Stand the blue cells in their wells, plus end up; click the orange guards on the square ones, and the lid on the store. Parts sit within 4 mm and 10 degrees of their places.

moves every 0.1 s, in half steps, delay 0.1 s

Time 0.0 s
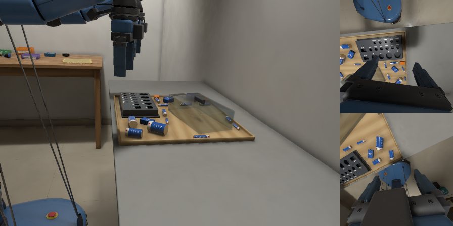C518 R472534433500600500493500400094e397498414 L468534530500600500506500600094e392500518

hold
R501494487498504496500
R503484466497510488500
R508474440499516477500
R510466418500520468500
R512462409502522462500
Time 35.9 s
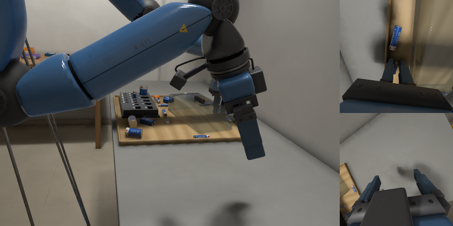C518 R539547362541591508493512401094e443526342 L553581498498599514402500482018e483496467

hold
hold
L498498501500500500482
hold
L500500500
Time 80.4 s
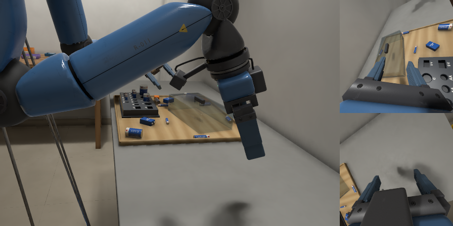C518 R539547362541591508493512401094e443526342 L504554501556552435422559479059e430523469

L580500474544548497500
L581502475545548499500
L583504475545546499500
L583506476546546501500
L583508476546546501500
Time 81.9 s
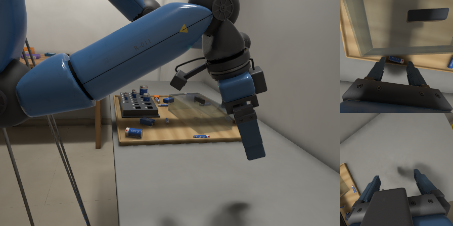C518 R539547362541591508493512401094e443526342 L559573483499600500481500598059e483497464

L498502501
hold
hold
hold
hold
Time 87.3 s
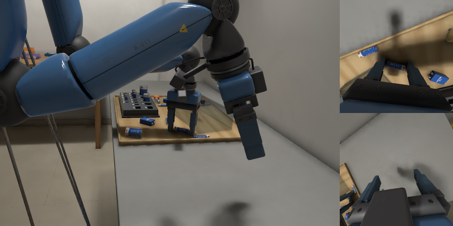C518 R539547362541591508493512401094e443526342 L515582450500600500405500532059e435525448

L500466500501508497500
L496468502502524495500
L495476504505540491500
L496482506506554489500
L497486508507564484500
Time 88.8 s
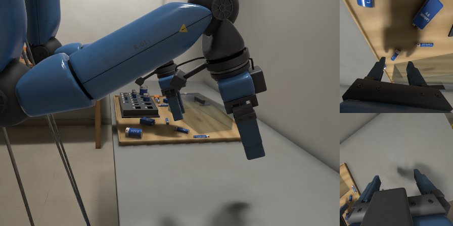C518 R539547362541591508493512401094e443526342 L513570453535593490520503598059e414526446

L497512499501528491500
L499522498500514496500
hold
L500504500
hold
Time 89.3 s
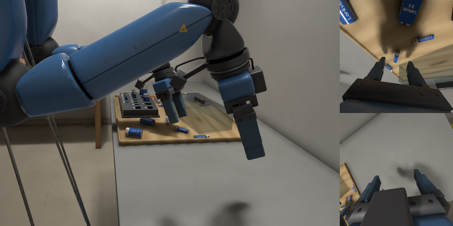C518 R539547362541591508493512401094e443526342 L513573452539590482543500590059e412526446

hold
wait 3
L499508498501500502463
L497518499
L498524501
L498526501
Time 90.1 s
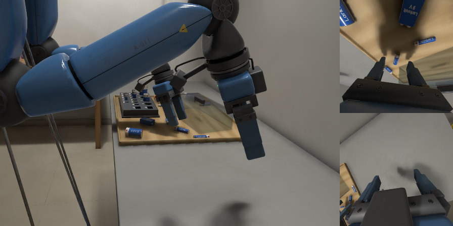C518 R539547362541591508493512401094e443526342 L513575452538591482543500590052e412526446

L500522500
L499518498
L500510500
L500506500
hold
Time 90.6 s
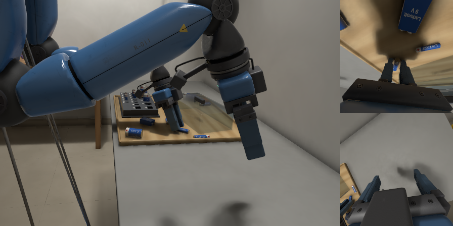C518 R539547362541591508493512401094e443526342 L513580452538591482543500590022e412526446

hold
hold
L500500500498500501478
hold
L500500500500500500500
hold
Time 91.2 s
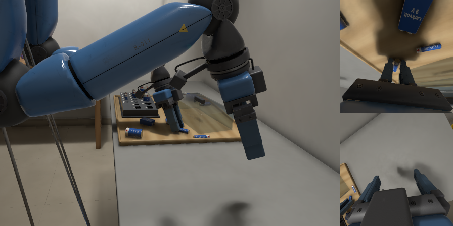C518 R539547362541591508493512401094e443526342 L513581452538591482543501590018e412526446

hold
hold
L497492503
L494478507503500503500
L484472519513504510500
L471470540527510517500
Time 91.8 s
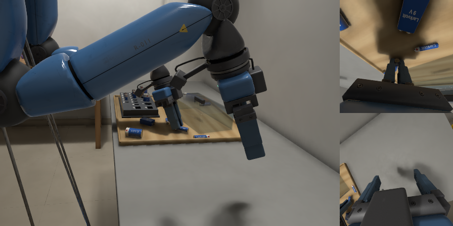C518 R539547362541591508493512401094e443526342 L512579453537591483543500590013e412526446

L457470559537516526500
L449468571546518533500
L445466577550520538500
L444466579551522540500
L444468579549520540500
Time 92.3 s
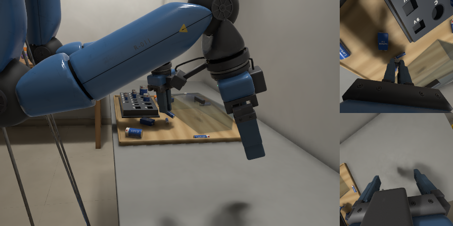C518 R539547362541591508493512401094e443526342 L502571467516598509556484581013e416526447

L441472578548520543500
L439476577546520544500
L440480579547520546500
L440486579545518546500
L443490577546518548500
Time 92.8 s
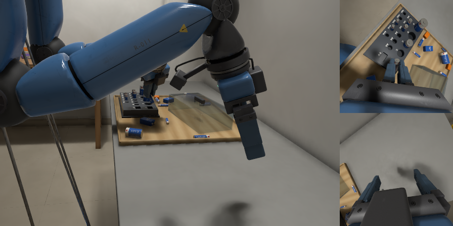C518 R539547362541591508493512401094e443526342 L484563490482582554580480557013e417526447

L451496574541518548500
L461502568537518543500
L472510553529514533500
L484520530517508521500
L493518514508504510500
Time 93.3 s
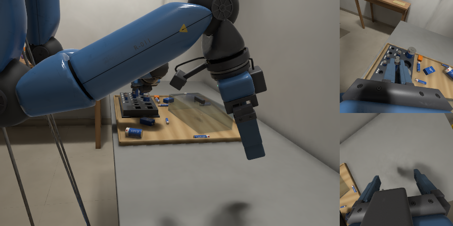C518 R539547362541591508493512401094e443526342 L472563509466547581592497540013e414526446

L497510503
hold
hold
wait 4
L502500499
L504502498501500502500
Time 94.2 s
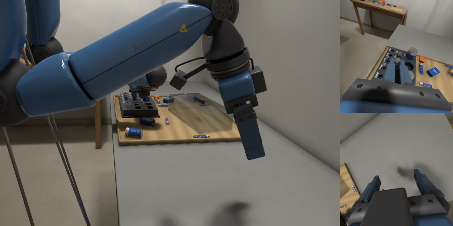C518 R539547362541591508493512401094e443526342 L471565510465543584592500538013e414526446

L504506498
L502510499
L500510500
L500510500
L499510498
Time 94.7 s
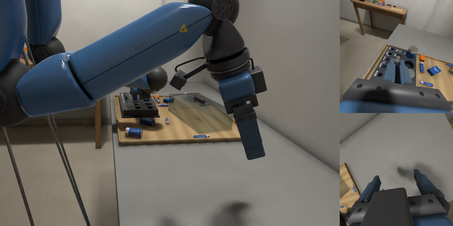C518 R539547362541591508493512401094e443526342 L472567510465542584592501538013e415526447

L499510498
L500512500
L500512500
L500510500
L500508500
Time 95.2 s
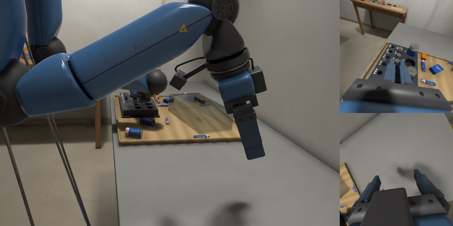C518 R539547362541591508493512401094e443526342 L472570510465542584592501538013e416526447

hold
hold
L500498500500500500510
L500498500500500500506
hold
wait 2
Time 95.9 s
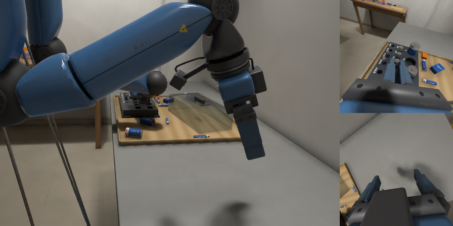C518 R539547362541591508493512401094e443526342 L472571510465542584592501538013e416526447

hold
hold
L497496499
L497488499
L500478500
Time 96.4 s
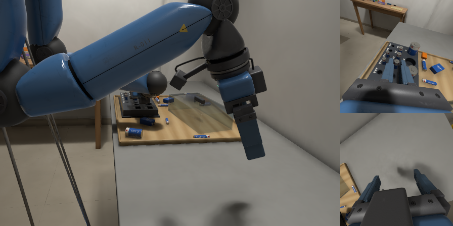C518 R539547362541591508493512401094e443526342 L472571510465542584592501538019e416526447

L500474500
L500476500
L500480500
L500486500
hold
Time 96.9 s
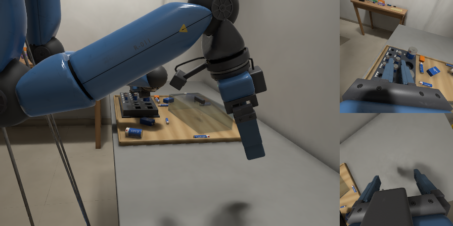C518 R539547362541591508493512401094e443526342 L472565510465542584592501538019e415526446

hold
L499500498499498498514
L499502481494492490500
L497504462485486480500
L495506441476478467500
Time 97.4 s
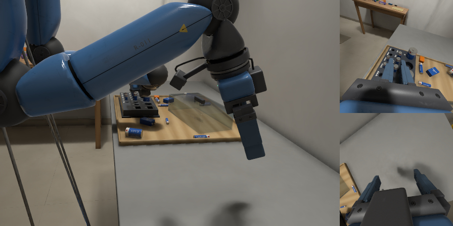C518 R539547362541591508493512401094e443526342 L472565508464545582591498541019e415526446

L495508424467472457500
L496510413464472454500
L501508409465474452500
L504506410466474449500
L506504409465474447500
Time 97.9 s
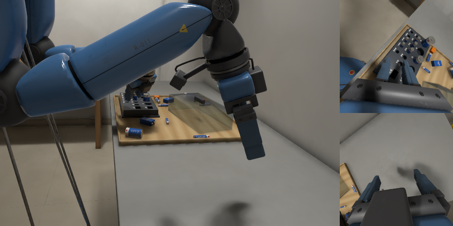C518 R539547362541591508493512401094e443526342 L471567488473578557575480563033e408525446

L508504408464474450500
L508502408464474450500
L508500410464474450500
L508500410463472452500
L508500408459472454500
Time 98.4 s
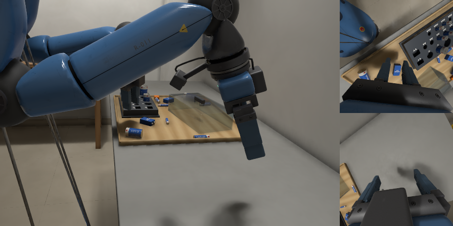C518 R539547362541591508493512401094e443526342 L473567463506597525545475586033e391522447

L508500408458474457500
L508502419461478464500
L507506434466484471500
L504514457477490481500
L502522480490496491500
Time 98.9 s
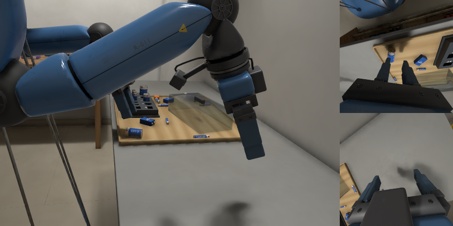C518 R539547362541591508493512401094e443526342 L476568440538592497518496598033e374514453

L501516493
L500506500
hold
L500500500
hold
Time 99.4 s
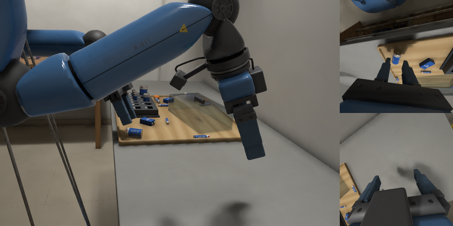C518 R539547362541591508493512401094e443526342 L476571438542591494517499599033e373513455

hold
hold
L500510500497498499500
L500520500497496499500
L500528500
L502528499500498500500
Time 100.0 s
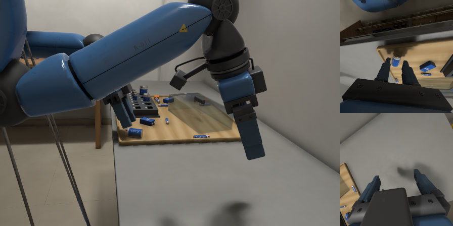C518 R539547362541591508493512401094e443526342 L476574438542590493515500599033e373513454

L500526500
L500520500
L497514499
L497508499
hold
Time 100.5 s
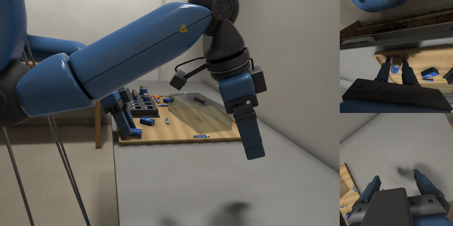C518 R539547362541591508493512401094e443526342 L476580438542590494514500599033e374514455

L500500500
hold
hold
L500500500500500500467
hold
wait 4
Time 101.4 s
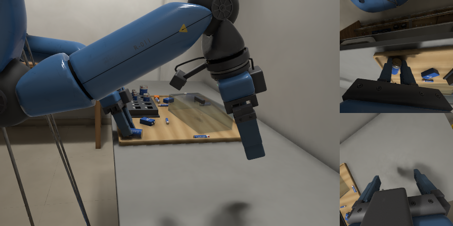C518 R539547362541591508493512401094e443526342 L476580438542591494514500599025e374514455

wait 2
L500492504503502501500
L500476511506504504500
L498468527516510508500
L497468551534520514500
L499470570546526522500
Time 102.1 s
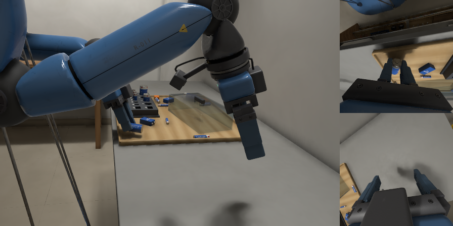C518 R539547362541591508493512401094e443526342 L476576441539592498518495598024e374514454

L499468582552528531500
L501468586553526539500
L504470587552524543500
L507474586551520546500
L509474585549518551500
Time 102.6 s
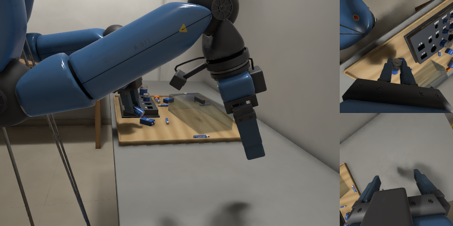C518 R539547362541591508493512401094e443526342 L475568462514593534549464580024e388521450

L513476583546516554500
L518480579544516555500
L521482578541518557500
L525484576535518559500
L526488574529518559500
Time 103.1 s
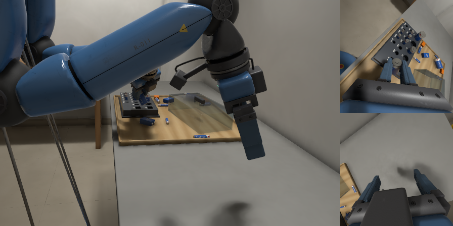C518 R539547362541591508493512401094e443526342 L479562485480569569578469554024e411526447

L527496567523518555500
L523508551516516543500
L515520531509510527500
L505522513503506512500
L502512504
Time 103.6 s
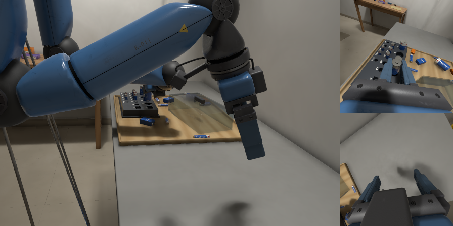C518 R539547362541591508493512401094e443526342 L485563500465543583592499539024e426526447

hold
hold
hold
hold
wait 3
L499504498
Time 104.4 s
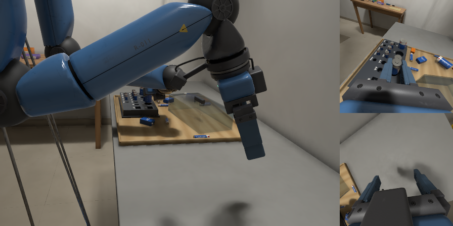C518 R539547362541591508493512401094e443526342 L485565501465542584592500538024e427526447

L499508498
L500508500
L500510500
L500510500
L500510500
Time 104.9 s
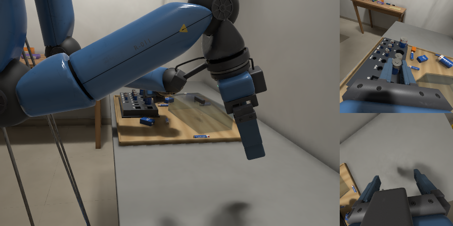C518 R539547362541591508493512401094e443526342 L485567501465542584592500538024e427526448

L500510500
L498510501
L498510501
L500512500
L499510498
